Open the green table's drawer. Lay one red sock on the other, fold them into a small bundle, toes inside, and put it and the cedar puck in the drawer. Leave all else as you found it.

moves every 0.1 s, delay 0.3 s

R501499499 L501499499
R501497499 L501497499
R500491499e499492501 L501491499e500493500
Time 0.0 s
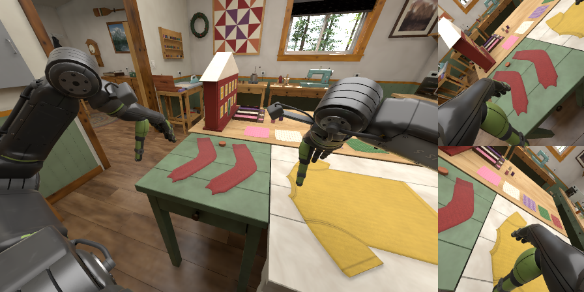C531 R556563330500600501551499586096t515488623i521606624m504606625r487607622l472604602e601534260 L455555342500600500449500414096t515512623i521394624m504394625r487393622l472396602e388556303 E531531

R500483499e499484501 L500483499e500485500
R501477499e499478500 L500476499e500479500
R501475499e499477500 L501474499e500476500
R501475499e499477500 L501474499e500476500
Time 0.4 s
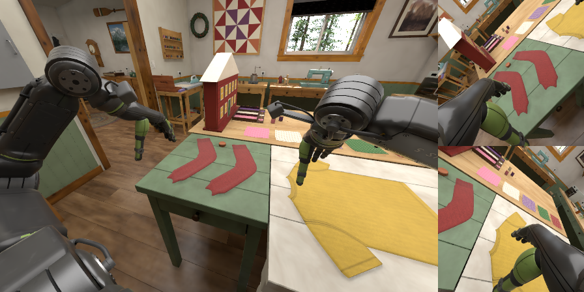C531 R556563330500600500551499586096t515488623i521606624m504606625r487607622l472604602e601533260 L455554342500600500449500414096t515512623i521394624m504394625r487393622l472396602e388556303 E531531

R500477499e499479501 L501478499e500480500
R500479499e499480501 L500479499e500482500
R500480499e500480501 L500479499e500482500
R501478499e500478500 L500478498e500480500
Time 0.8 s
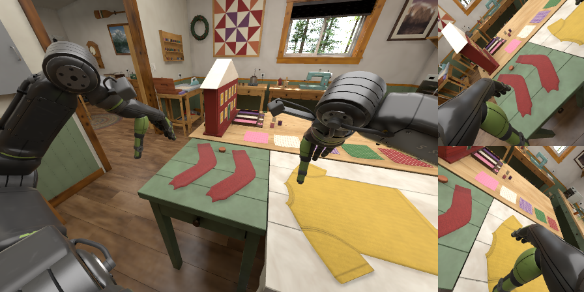C531 R556562330500600500551499586096t515488623i521606624m504606625r487607622l472604602e601534260 L455553342500600500449500414096t515512623i521394624m504394625r487393622l472396602e388555303 E531531

R501477498e500478500 L501478498e500480500
R501481498e500480500 L501481499e500483500
R500488499e501486501 L501487499e500489500
hold
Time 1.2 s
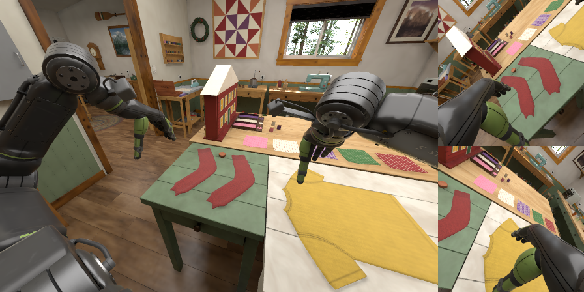C531 R556562330500600500551499586096t515488623i521606624m504606625r487607622l472604602e601533259 L455553341500600500449500414096t515512623i521394624m504394625r487393622l472396602e388555303 E531531

hold
hold
hold
hold
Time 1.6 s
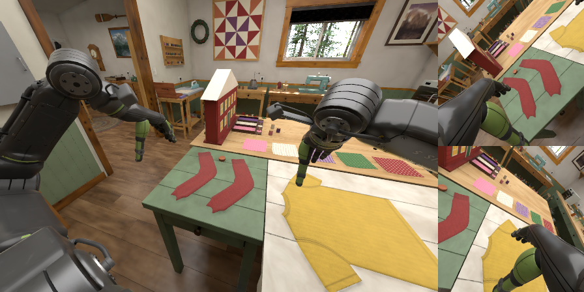C531 R556564330500600501551499586096t515488623i521606624m504606625r487607622l472604602e601534260 L455555342500600500449500414096t515512623i521394624m504394625r487393622l472396602e388556303 E531531

B499501501
B495507505
B489516513
L496499498 B482525520
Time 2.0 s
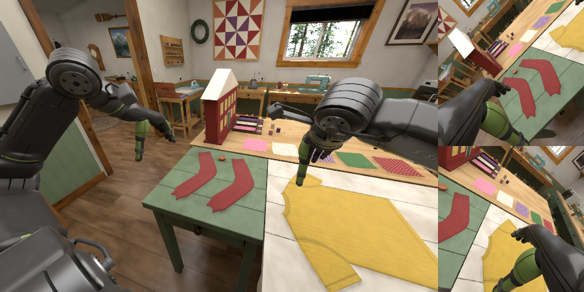C531 R556564330500600500551500586096t515488623i521606624m504606625r487607622l472604602e601534260 L455555342500600500449500414096t515512623i521394624m504394625r487393622l472396602e388556303 E531531

R494497498 B475533527
B469541533
B465545537
B462549540
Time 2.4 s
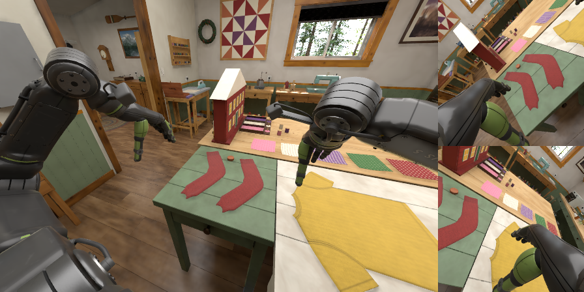C531 R555564330500600500550500586096t515488623i521606624m504606625r487607622l472604602e599534259 L454555341500600500449500414096t515512623i521394624m504394625r487393622l472396602e386557303 E531531

B460552543
B459553544
B459552543
B462549540
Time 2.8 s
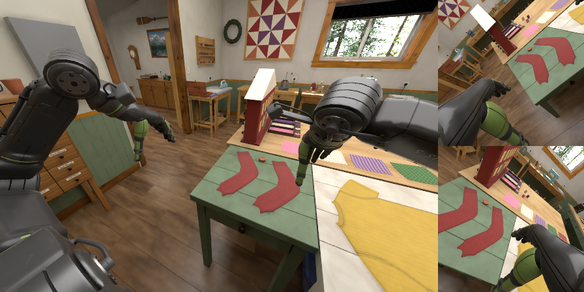C531 R555564330500600500551500586096t515488623i521606624m504606625r487607622l472604602e600534260 L455555341500600500449500414096t515512623i521394624m504394625r487393622l472396602e388557303 E531531

B466545537
B470540533
B475532527
B481525521
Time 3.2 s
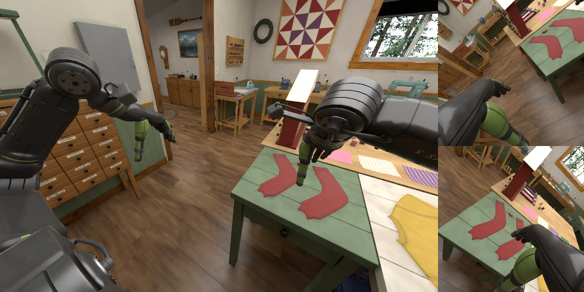C531 R556563330501600500551499586096t515488623i521606624m504606625r487607622l472604602e602534259 L455555341501600500449500414096t515512623i521394624m504394625r487393622l472396602e389556303 E531531

B488516513
B495507506
hold
hold
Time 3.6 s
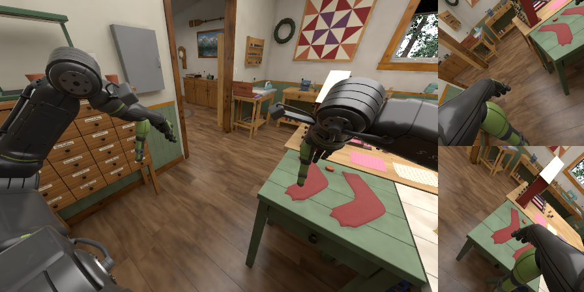C531 R557563330501600501551499586096t515488623i521606624m504606625r487607622l472604602e603534259 L456555341501600500449501414096t515512623i521394624m504394625r487393622l472396602e390556304 E531531

hold
hold
hold
hold
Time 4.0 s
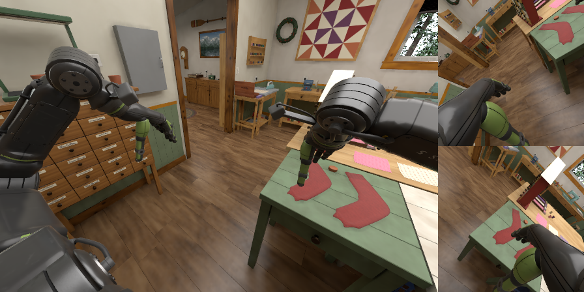C531 R556564330500600500551500586096t515488623i521606624m504606625r487607622l472604602e600534259 L455555341500600500449500414096t515512623i521394624m504394625r487393622l472396602e387556303 E531531

hold
hold
hold
R504514495504508501500t500504501i500496501m500495500r500495500l500497502
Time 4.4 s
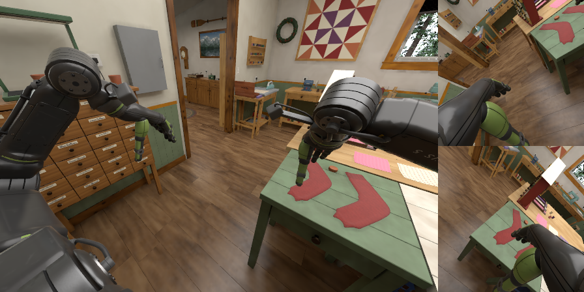C531 R556563330500600500551499586096t515488623i521606624m504606625r487607622l472604602e601534260 L455555341501600500449500414096t515512623i521394624m504394625r487393622l472396602e388556303 E531531

R507529491507516501500t500512501i500488501m500488500r500488500l500491505
R509539488509520501500t500510501i500487501m500488500r500488500
R510542487511522502500i500496500m500495500r500495500l501496502
R511543487511522502500t500504500i500497500m500496500r500496500l501497501e504513500
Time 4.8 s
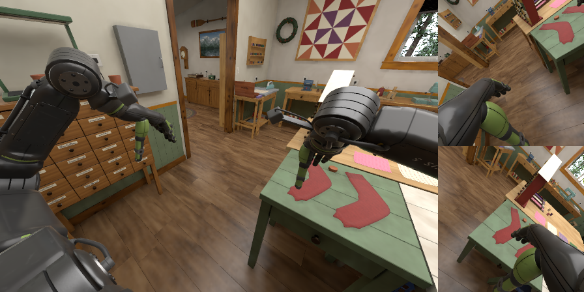C531 R557570329500600506560496580092t515493624i521600626m504601625r488601622l472601604e603537259 L455555341500600500449500414096t515512623i521394624m504394625r487393622l472396602e388556303 E531531

R510543487511523502500t500508501i500497500m500498500l500497501e501505501
R510543487511523502500t500503500i500497500m500497500e494498505
R509543487511523502500t500509500i500497500m500498500e491495508
R510543487511523502500t500498500i500501500m500499500e486501513
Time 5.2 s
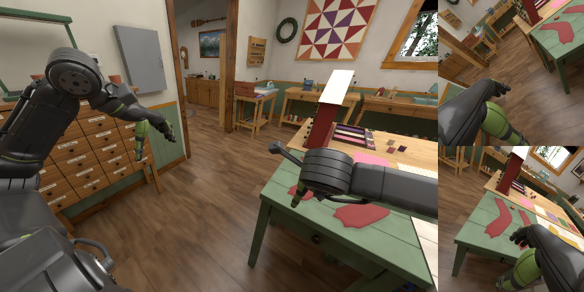C531 R562589324501598522583487555076t515502625i521592626m504593625r488593622l473594607e605542259 L455555342500600500449500414096t515512623i521394624m504394625r487393622l472396602e388556303 E531531

R510544487511524502500t500497500i500501500l501499501e486507515
R511544488511524502500e487519516
R511543489511523502500l501500500
R514541491511523502500l500501500
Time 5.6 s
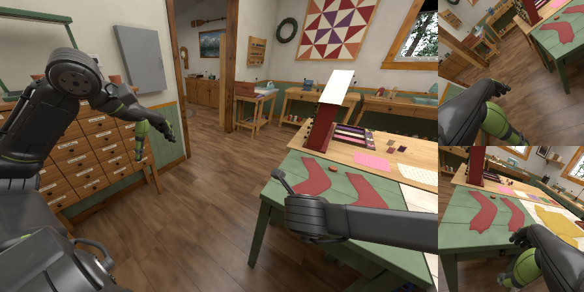C531 R566605320507594534595483526071t515505625i521591626m504591625r488592622l472593608e602542262 L455555342500600500449500414096t515512623i521394624m504394625r487393622l472396602e388556303 E531531

R517540494511523502500
R520538498511523502500
R523536500511523502500
R527533503511524503500
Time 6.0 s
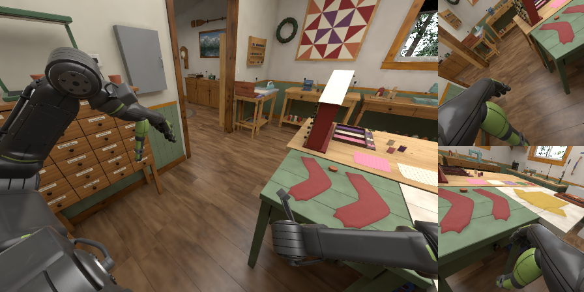C531 R573626317519587546598486485074t515502625i521591626m504591625r488592622l473593608e598558268 L455555341500600500449500414096t515512623i521394624m504394625r487393622l472396602e388556303 E531531

R530530506511523502500
R528526507510520502500
R524521506508516502500
R514512503505510501500
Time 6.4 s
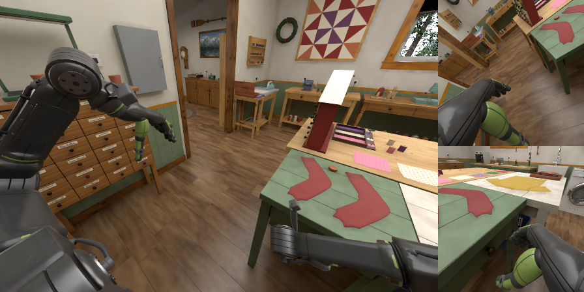C531 R582639319531581550589494454074t515502625i521591626m504591625r488592622l473593608e597568267 L455555341500600500449500414096t515512623i521394624m504394625r487393622l472396602e388556303 E531531

R505503500
hold
hold
hold
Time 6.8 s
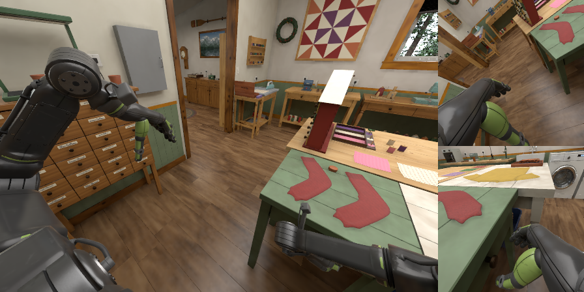C531 R591647321540577550578500437074t515502625i521591626m504591625r488592622l473593608e596576266 L455555341500600500449500414096t515512623i521394624m504394625r487393622l472396602e388556303 E531531

hold
R500498499
hold
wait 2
R505506504t500510500i500489500m500488500r500488500l500485501
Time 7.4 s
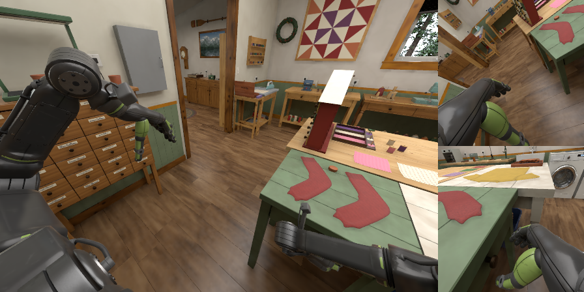C531 R591646321540576550578500437074t515502625i521591626m504591625r488592622l473593608e596576266 L455555341500600500449500414096t515512623i521394624m504394625r487393622l472396602e388556303 E531531

R510513510
R512518514t500510500i500490500m500488500r500488500l500487500
R511518514t500509500i500489500m500488500r500488500l500488500
R511517513t500509500i500488500m500488500r500488500l500487500
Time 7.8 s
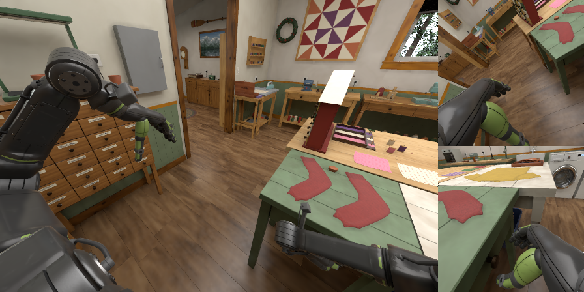C531 R593649324540576550578500437058t515509625i521583626m504582625r488583622l473580609e595578267 L455555341500600500449500414096t515512623i521394624m504394625r487393622l472396602e388556303 E531531

R510514511500499500500t500510500i500487500m500488500r500488500l500488500
R506508506t500511500i500487500m500488500r500488500l500495500
R502502501500500500500t500512500i500493500m500494500r500494500l500497500
Rt500502499i500498499m500499499r500493500l500496500
